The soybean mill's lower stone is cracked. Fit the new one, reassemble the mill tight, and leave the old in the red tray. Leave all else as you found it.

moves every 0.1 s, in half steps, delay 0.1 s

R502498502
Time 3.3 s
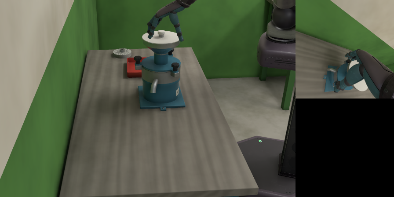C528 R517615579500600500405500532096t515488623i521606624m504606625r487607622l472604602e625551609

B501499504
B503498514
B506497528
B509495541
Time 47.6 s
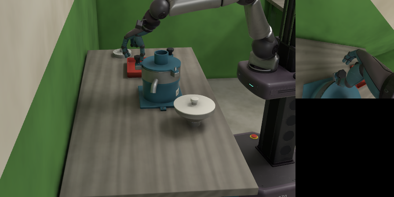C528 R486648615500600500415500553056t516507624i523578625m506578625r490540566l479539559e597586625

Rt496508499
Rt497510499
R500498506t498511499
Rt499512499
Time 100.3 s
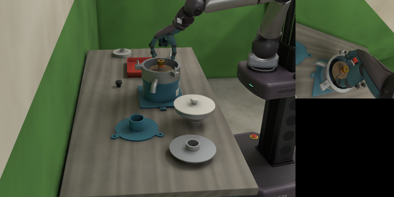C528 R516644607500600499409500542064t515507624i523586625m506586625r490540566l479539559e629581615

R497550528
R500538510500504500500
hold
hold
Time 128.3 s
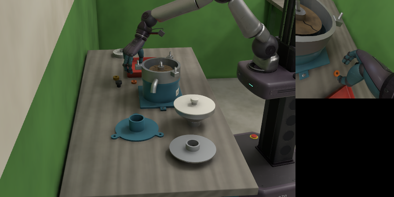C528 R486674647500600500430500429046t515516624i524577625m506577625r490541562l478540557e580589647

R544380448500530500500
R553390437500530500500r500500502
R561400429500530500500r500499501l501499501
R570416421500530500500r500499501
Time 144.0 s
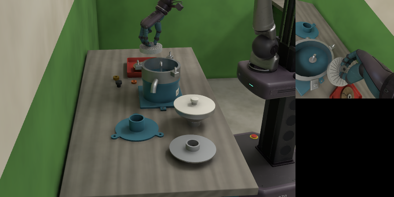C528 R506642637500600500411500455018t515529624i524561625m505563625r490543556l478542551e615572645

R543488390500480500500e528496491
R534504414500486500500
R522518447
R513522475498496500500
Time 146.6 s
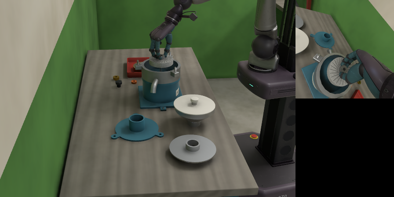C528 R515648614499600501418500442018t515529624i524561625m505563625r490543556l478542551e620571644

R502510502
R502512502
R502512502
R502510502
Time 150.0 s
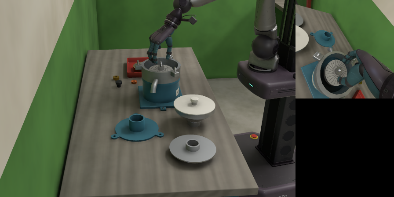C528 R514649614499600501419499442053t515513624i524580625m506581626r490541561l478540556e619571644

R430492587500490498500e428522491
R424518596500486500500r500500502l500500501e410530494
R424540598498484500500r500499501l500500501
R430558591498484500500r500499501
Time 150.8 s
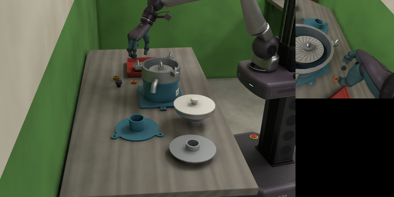C528 R491659642500600500429500430052t515513624i524580625m507581626r490540566l478539560e591582646

R474616535500486502500e429554521
R483610523498490502500e441550515
R491594512500492502500
R498568506500496500500
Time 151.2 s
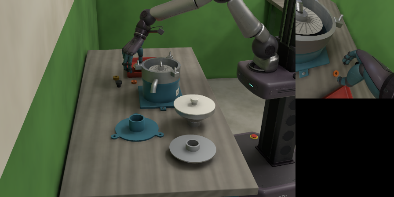C528 R485678648500600500435500424052t515513624i524580625m507581626r490540566l478539560e578591649

R500536504
hold
hold
hold
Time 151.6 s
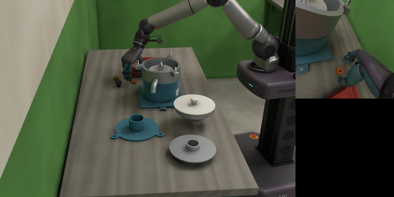C528 R484687649500600500436500423052t515513624i524580625m507581626r490540566l478539560e574594650

hold
hold
R502498498
hold
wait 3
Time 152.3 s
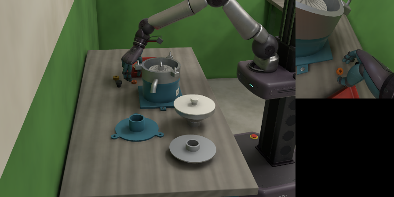C528 R485687649500600500436500423052t515513624i524580625m507581626r490540566l478539560e574594650

R502512502t500505500i500495500m500494500
R502524504
R502534506t500505500i500495500m500494500
R502530506t500504500i500495500m500494500
R502518504t500504500i500495500m500494500
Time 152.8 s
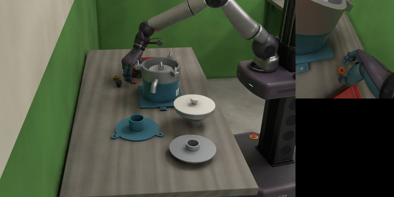C528 R485691649500600500436500423042t515518624i524575626m506575626r490540566l478539560e573596651

Rt500504500i500495500m500494500
Rt500504500i500494500m500494500
Rt500504500i500494500m500494500
Rt500505500i500494500m500494500
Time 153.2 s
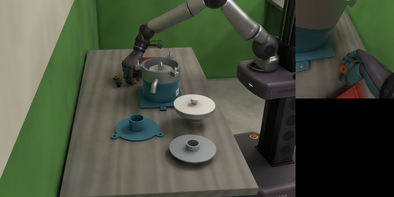C528 R485693650500600500436500423031t515522624i524569626m506567626r490540566l478539560e572596651

Rt500505500i500494500m500494500
Rt500505500i500494500m500494500
Rt500501500i500494500m500499500
Rt500505499i500498499m500497499
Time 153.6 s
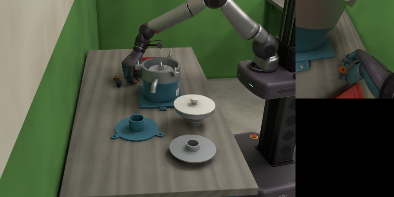C528 R485693650500600500436500423021t515525625i524562626m507561626r490540566l478539560e572596651

Rt501512497i499496498m499495497r500500498l501500498
Rt502519495i499493497m499492496r500500497
Rt502520494i498492497m499491496r500500497l501500497
Ri498492497r500500497
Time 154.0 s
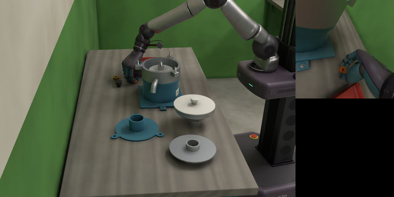C528 R485693650500600500436500423019t515527625i524560625m506560625r490540564l479539558e572596651

Rr500500497l501500497
Rt501518495i499491497r500500497
Rr500500497l500500498
R500490500r500501497l500500498
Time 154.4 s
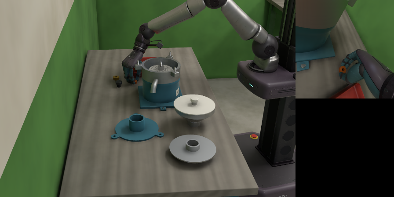C528 R485693650500600500436500423018t515528624i524560625m505560625r490540560l479539555e572596651

R500470500
R502440498500504502500r500501498l500501498
R506410496500510502500
R513392487500516500500e553454476
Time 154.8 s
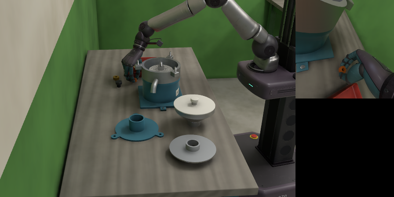C528 R484689650500600500436500424018t515528624i524560625m505560625r490541558l479540553e574595651

R519382479500522500500t500518495r499501499l500501499e563450469
R527382469500524500500e572448465
R536386458500526500500
R544394448500528500500
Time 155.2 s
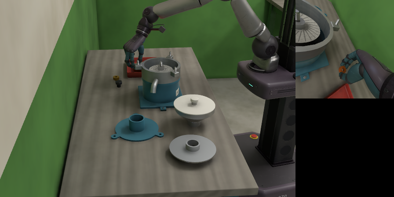C528 R487670646500600500427500431018t515528624i524560625m505560625r490542556l478541551e584586647

R551402440500530500500
R557412431500530500500
R565422423500528500500
R570436417500528500500
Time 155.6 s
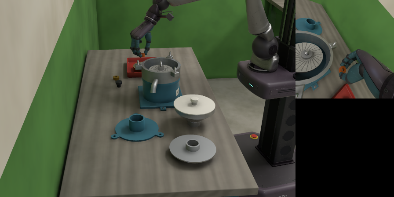C528 R496652637500600500416500445018t515528624i524560625m505560625r490542556l478541551e601577642

R574450412500526500500
R572472415498524500500
R565496423498518500500e566488493
R549518442500514498500e542494490
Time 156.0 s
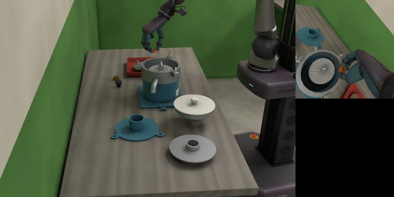C528 R508643622499600500409500459018t515528624i524560625m505560625r490542556l478541551e618572641

R530534465500508498500e517500487
R513534485
R506522496500502500500
R502508500
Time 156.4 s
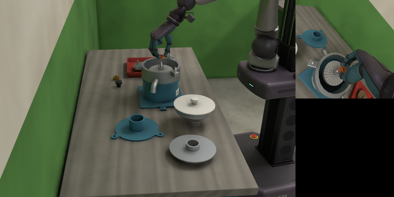C528 R515648614500600500406500465018t515528624i524560625m505560625r490542556l478541551e623571639

hold
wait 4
R500500502
R498504502
R500508502
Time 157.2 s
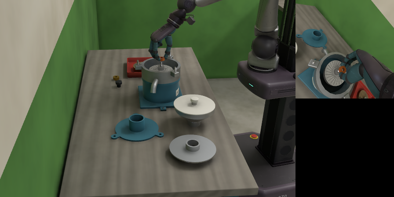C528 R515649614500600500406500465018t515528624i524560625m505560625r490542556l478541551e623571639

R500512502
R502514502
R502514502
R502512502
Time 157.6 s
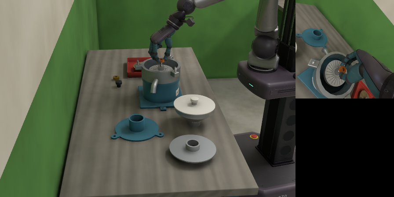C528 R514651614500600500406500465018t515528624i524560625m505560625r490542556l478541551e622572638

R502512502
R502512502
R502512502
R502512502
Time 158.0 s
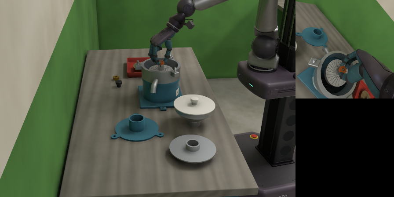C528 R514653614500600500406500465018t515528624i524560625m505560625r490542556l478541551e622572638

R502512502
R502512502
hold
hold
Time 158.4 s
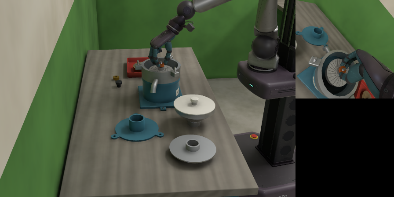C528 R514656614500600500406500465018t515528624i524560625m505560625r490542556l478541551e621572637

hold
hold
R500500504
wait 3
Rt500513497i498493498m500494498r500501500l500501500
Rt500504499i499498499m500498499r500501500l500501500
R502498504t500499500i500501500m500501500r500499500l500499500
R502494502t500497500i501504500m500504500r500499500l500499500
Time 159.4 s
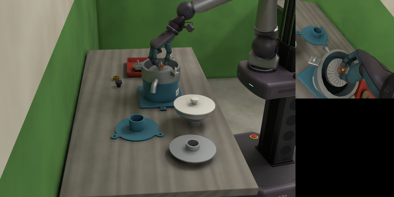C528 R514656614500600500406500465019t515526624i524560625m505561625r490543556l478542551e621572637

R502478502t500495500i501506500m500507500
R500458504t500483500i500520500m500520500r500498503l500500503
R494438510500502500500t500487500r500499506l501499503
R483432519498504500500l501499506
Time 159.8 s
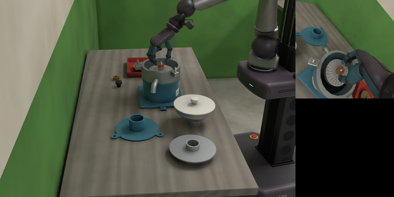C528 R514652614500600500406500465045t515515625i525575626m506576626r490540558l478541553e622572638

R460450540500508500500m501503500r500500503
R439474559500510500500r500500502l501499504
R423504574500512500500r500500502l500500502
R416526580500512500500t500501500r500500502
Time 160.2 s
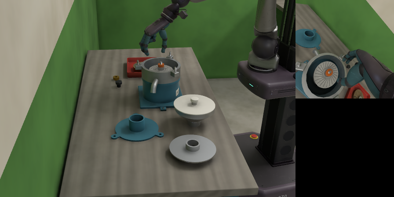C528 R506644621500600500405500470056t515511624i524582625m506582626r490540563l479539558e619572638

R416542582500514500500r500500502l500500501e411536480
R416552582500516500500r500500502e409540484
R420560580500516502500e409544490
R419566578498516502500
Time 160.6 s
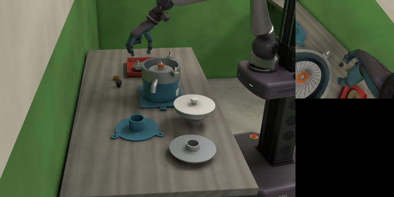C528 R491652634501600500402501478056t515511624i524582625m506582626r490540566l478539560e604578634

R421570576498516502500
R423574574500516502500
R427578571500516502500
R429580567500516502500
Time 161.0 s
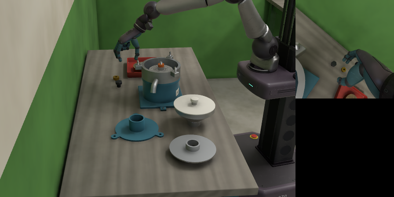C528 R477664646500600500401500487056t515511624i524582625m506582626r490540566l478539560e588587634

R435582565500514502500
R443584557500512500500
R458576542
R473564527500506502500
